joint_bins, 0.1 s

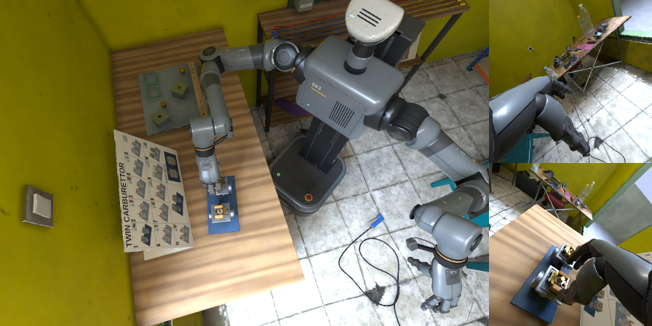R joints 39 67 -32 121 75 -66 9, 557 -159 148, 1 0 -100, 69 72 1, 55, tips 17 11 124, 27 83 125, 6 82 125, -13 40 66. L joints -14 71 34 130 51 -104 64, 423 509 239, 1 0 -100, -64 -77 0, 96, tips 17 13 122, 29 -106 123, 6 -107 125, -18 -107 121. Torso joints 606. Base. Camera 710 148 1064, -27 -28 -92, -65 75 -3

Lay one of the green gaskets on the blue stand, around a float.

128 128 128 128 129 128 128 147 128 128 128 128 128 128 128 128 128 128 128 128 128 128 128 128 128 128 128 255 128 128 128 128 128 128 128 128 128 128 128 128 128 128 128 128
